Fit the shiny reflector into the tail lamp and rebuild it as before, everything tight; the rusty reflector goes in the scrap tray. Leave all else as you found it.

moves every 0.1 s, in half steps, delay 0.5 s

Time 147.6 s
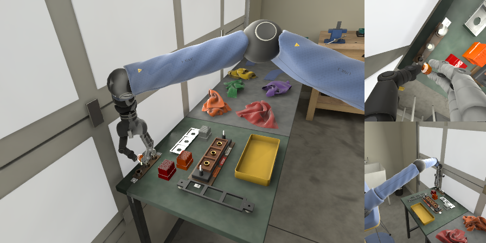C530 R442641428502600499600498507012t500482675i515517677m485516677e552538419

R501500497
hold
hold
Ri500478490m500481492
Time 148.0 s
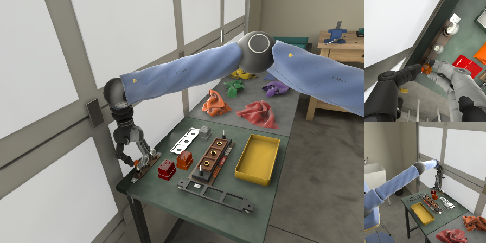C530 R439647428501600500600499503012t500482675i515517677m485516677e550544418

hold
R502498499
hold
hold
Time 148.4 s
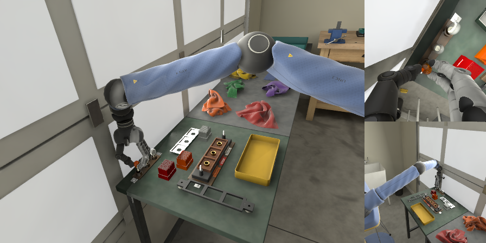C530 R439648428501600500600499503012t500482675i515517677m485516677e550544419

hold
R503498496t500522490i500481492m500484494
R503502496t500517493i500485494m500488496
R503506496t500513495i500487496m500491497
R503508496t500511496i500489496m500492497
R503508496t500509497i500491497m500493498
R501508497t500508497m500494498
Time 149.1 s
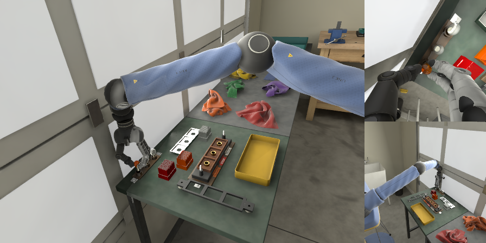C530 R439648428501600500600499503012t500482675i515517677m485516677e550544419

R501508497i500492497
R501506497t500507497m500495498
R503506496t500507498
R503506496i500493497m500496498
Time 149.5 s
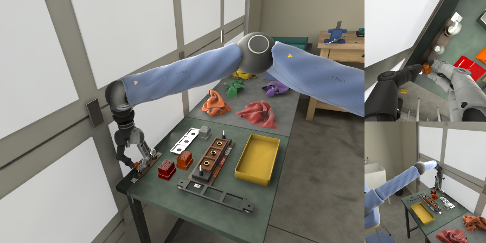C530 R439649428501600500600499503014t500481675i515518678m485517677e550544420

R502506499t500507498m500496499
Ri500494498
R501498497t500506498
hold
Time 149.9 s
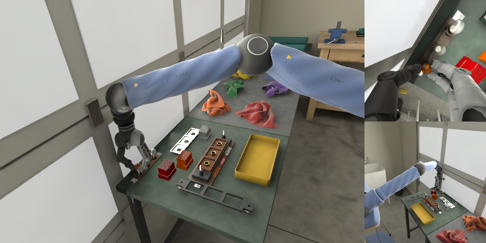C530 R439651428501600500600499503014t500481676i515518678m485517678e550546420

hold
hold
hold
hold
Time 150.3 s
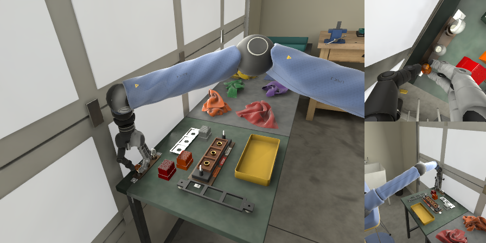C530 R439652428500600500600500503014t500481676i515518677m485517677e550546420

R502498499t500505498i500495498m500497499
R502496499t500502500i500498500m500499500
Rt500499500i500501500m500501500
Rt500498500i500502500m500502500
Rt500497500i500503500m500504500
Rt500496500i500504500m500505500
Rt500490500i500511500m500512500
R501494497t500492500i500509500m500509500
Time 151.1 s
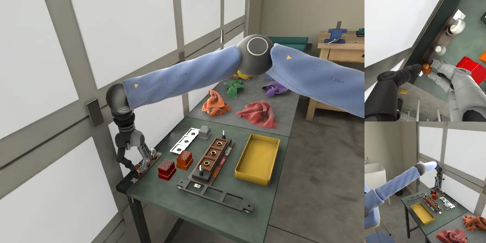C530 R439652428501600500600499503015t500480676i515518678m485517678e550546420

R503482496t500494500
R503468496
R501464497m500501500
R501468497499500498500
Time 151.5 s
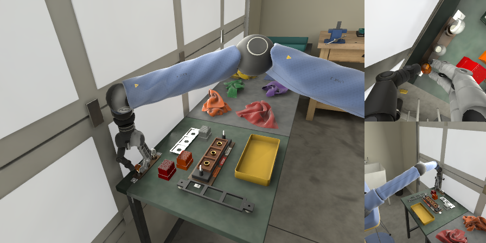C530 R439652428501600500600499503022t500477676i515521678m485521678e550546420

R501478497
R501484497
R502490499
hold
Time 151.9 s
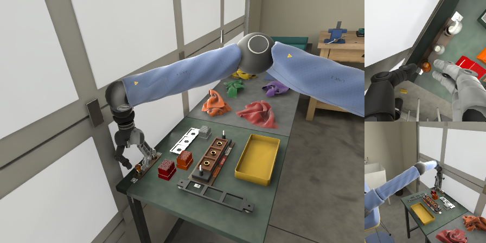C530 R439649428500600500600500503039t500468676i515530678m485530678e550544420

hold
hold
R513486499502502499500t500491500i500509500m500509500
R531476503502504499500t500486500i500514500m500514500
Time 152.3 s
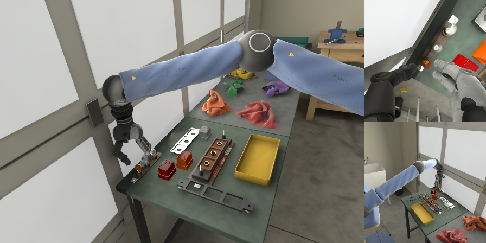C530 R439644428501600499600499503039t500468676i515530678m485530678e550542417

R560466510501510502500
R588468515500516500500
R610470521500520500500i500503500m500503500
R619478521499522498500
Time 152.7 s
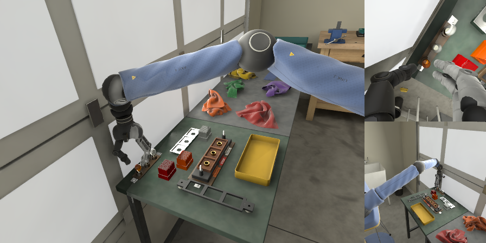C530 R439643428501600500600499503040t500468676i515530678m485530678e550542417

R624480520499524498500e596472595
R624484520499524498500e598458573
R625488522499524498500e601460565
R626494521498524497500e598480569
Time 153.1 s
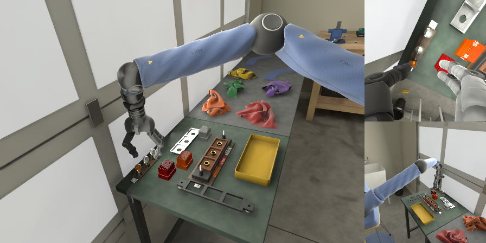C530 R454637431501600501600499494066t500455676i515543678m485543678e561533430

R626502521498522497500e598498573
R623510523499522498500e596508570
R617524522499522498500e591516564
R606536518499520498500
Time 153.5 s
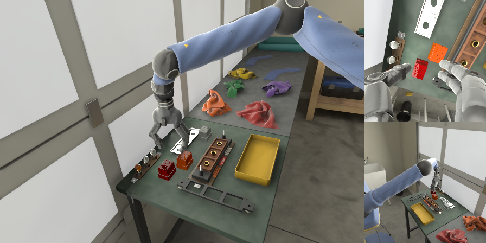C530 R479634436500600501597500477067t500454676i515544678m485544678e583524450

R575550511498514497500
R540556505500508496500
R514550501
R503536498
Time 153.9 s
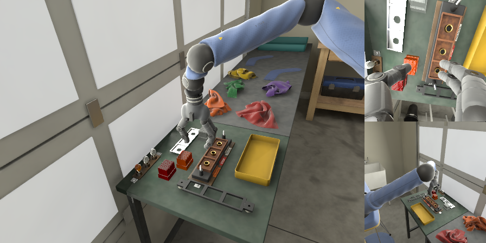C530 R506635441500600500592500461067t500454676i515544678m485544678e606521465

R501522497500500500500
R501512497
hold
hold
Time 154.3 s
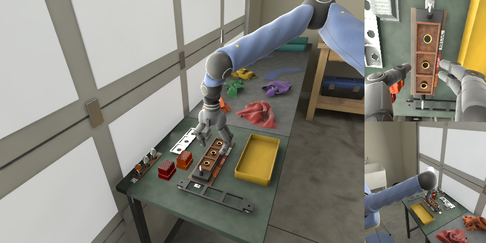C530 R519646443501600500588499453067t500454676i515544678m485544678e618527475

hold
hold
hold
R500498496
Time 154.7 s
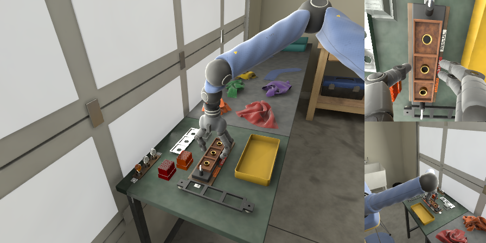C530 R520651443502600500588499453067t500454676i515544678m485544678e617530476

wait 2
R499496498
hold
Rt500504500i500496500m500496500
R501500497498500501500t500505500i500495500m500495500
R502500495i500495500m500495500
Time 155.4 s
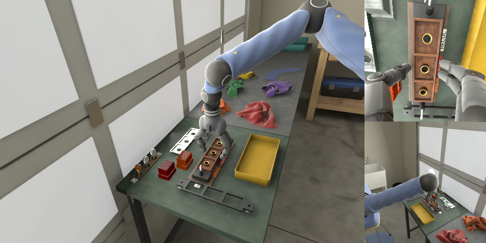C530 R519651443502600500588499453067t500454676i515544678m485544678e616530476

R503500496t500505500i500495500m500495500
Rt500504500i500495500m500495500
Rt500499500i500495500m500495500
Rt500502500i500498500m500498500
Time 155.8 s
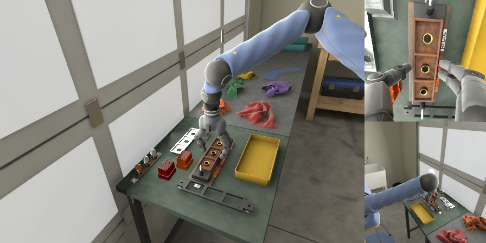C530 R519651443502600500588499453064t500456676i515542678m485543678e616530476

Rt500508499i500495499m500495499
Rt500514497i500492498m500493498
Rt500514497i500491498m500491498
Rt500514497i500490498m500490498
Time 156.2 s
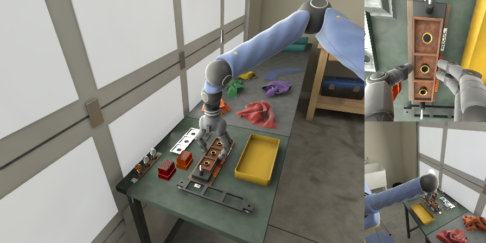C530 R519651443501600499588498453055t500460676i515538678m485538678e617531477

hold
R501496497
R501492497
R498488497e498494497
R498482497e500490496
R500476496
R501468497
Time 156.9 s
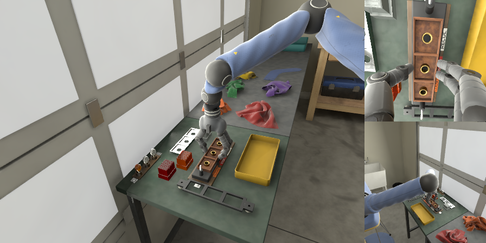C530 R519651443501600499588498453053t500461676i515537678m485537678e617531477

R505460497
R529462495
R560472492
R594482491e581494526
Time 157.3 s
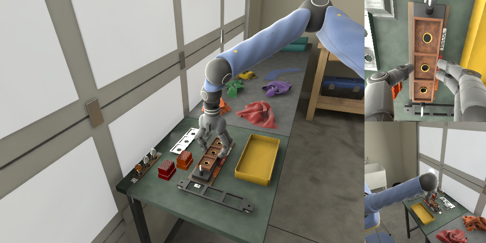C530 R519649443501600499588498453053t500461676i515537678m485537678e617529476

R617490488e597498531
R626500484e604508534
R625508485e601518533
R610516487e587522529
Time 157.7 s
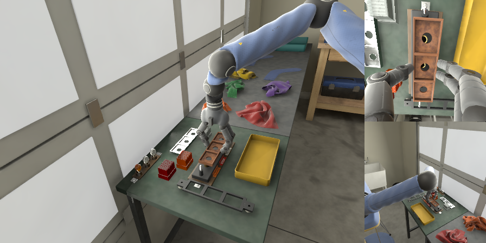C530 R523642442501600499588499453053t500461676i515537678m485537678e621526476

R590522489e571524525
R560522492e545522519
R536522494e523520512
R514516497
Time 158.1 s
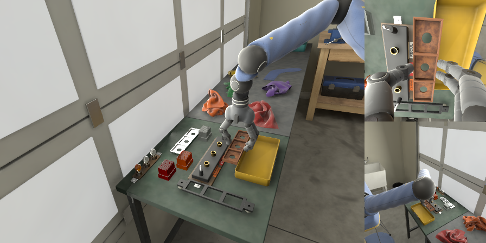C530 R548642440500600499588500453053t500461676i515537678m485537678e641525482

R505510497
R501502497
R501500497500498500500
hold
